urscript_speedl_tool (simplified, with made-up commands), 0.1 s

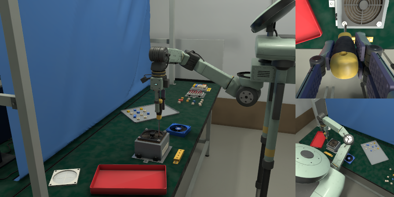R 43 438 1197, -1 100 0, 35 1 94, 30. Base. Camera 712, -1 31 95, 100 2 0

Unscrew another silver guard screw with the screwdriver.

speedl(in_tool([-0.009, -0.008, 0.007, 0.02, 0.01, 0.24]), a=5)
rq_move(210)
set_base([0.000, 0.000, 0.00])
